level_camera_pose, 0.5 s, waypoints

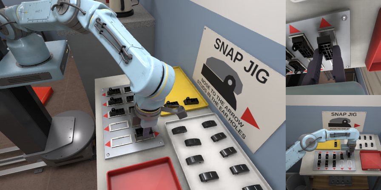R -1 396 270, -8 100 -2, 26 0 -97, 21. Camera 442, -1 68 74, 100 2 0
R500599318492600498526500403021

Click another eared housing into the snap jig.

R499600317492600498523500403000
